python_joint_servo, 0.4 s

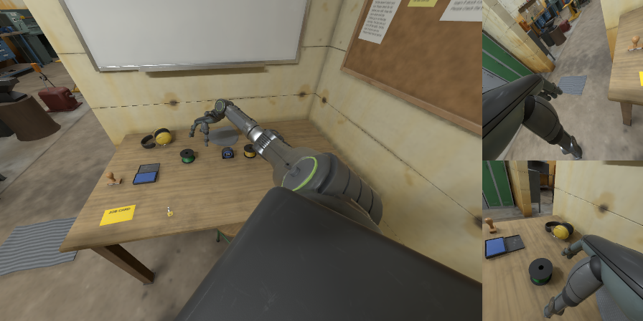R joints 35 50 57 71 -66 -5, 755 -579 867, 6 41 -91, 100 -9 2, 114, tips 18 -10 147, 29 120 150, 8 122 149, -12 48 78, -25 46 70. L joints 45 19 103 17 -109 16, 729 265 986, 0 0 -100, -100 0 0, 114, tips 18 13 147, 25 -124 148, 5 -125 149, -15 -125 145, -33 -123 122. Torso joints 691. Camera 105 -70 1426, 42 -60 -68, -82 -58 0
right.servo_j([0.611, 0.874, 1.001, 1.239, -1.148, -0.079])
right.gripper.move(0.114)
right.move_thumb(0.018, -0.010, 0.147)
right.move_index(0.029, 0.120, 0.150)
right.move_middle(0.008, 0.122, 0.149)
right.move_ring(-0.012, 0.048, 0.078)
right.move_little(-0.025, 0.046, 0.070)
left.servo_j([0.793, 0.340, 1.800, 0.292, -1.910, 0.279])
left.gripper.move(0.114)
left.move_thumb(0.018, 0.013, 0.147)
left.move_index(0.025, -0.124, 0.148)
left.move_middle(0.005, -0.125, 0.149)
left.move_ring(-0.015, -0.125, 0.145)
left.move_little(-0.033, -0.123, 0.122)
torso.move(0.691)

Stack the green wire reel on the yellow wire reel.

right.servo_j([0.749, 0.739, 0.844, 1.056, -1.146, -0.209])
right.move_thumb(0.018, -0.011, 0.147)
right.move_index(0.029, 0.121, 0.149)
left.servo_j([0.793, 0.339, 1.803, 0.293, -1.913, 0.280])
